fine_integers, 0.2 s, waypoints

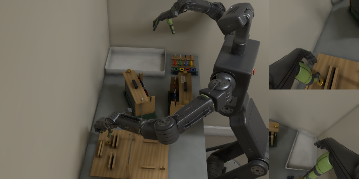R 470 -247 329, 0 0 -100, 100 1 0, 96, tips 15 -12 123, 21 106 124, 4 106 125, -13 107 122, -28 104 102. L 545 383 55, 0 0 -100, -92 40 0, 32, tips 15 -24 124, 24 -71 125, 6 -71 125, -10 -41 66, -21 -39 59. Base. Camera -61 1376 1390, 30 -68 -67, -92 -40 -1
47001,-24689,32946,-22113,-22296,48,9600,1494,-1203,12306,2111,10564,12424,395,10633,12532,-1255,10668,12163,-2815,10436,10223,54536,38322,5467,17211,-26240,-31,3187,1513,-2428,12353,2380,-7109,12495,596,-7121,12454,-975,-4053,6578,-2125,-3900,5901,0,0,0

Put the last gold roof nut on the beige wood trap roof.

46983,-24676,32964,-22113,-22294,39,9600,1492,-1200,12307,2112,10562,12425,393,10631,12533,-1256,10666,12164,-2816,10434,10224,53296,39493,5433,13635,-28254,-38,2982,1513,-2428,12453,2379,-6979,12429,597,-7054,12500,-958,-4056,6521,-2125,-3900,6001,15,6,0
